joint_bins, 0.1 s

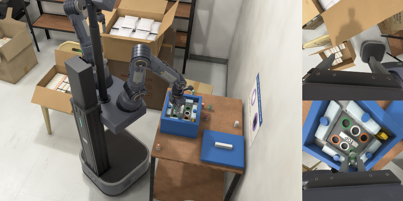R joints 14 -8 -30 132 -27 44 -11, 209 -403 155, 0 0 -100, -27 -96 0, 22. L joints 28 -2 -4 98 -18 74 -29, 311 455 292, 0 0 -100, 0 -100 0, 110. Torso joints 512. Base. Camera -754 -1111 1436, 51 48 -72, 71 -71 2

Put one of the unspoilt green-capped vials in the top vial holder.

128 131 127 129 129 124 127 34 128 128 128 128 128 128 128 255 128 128 128 128
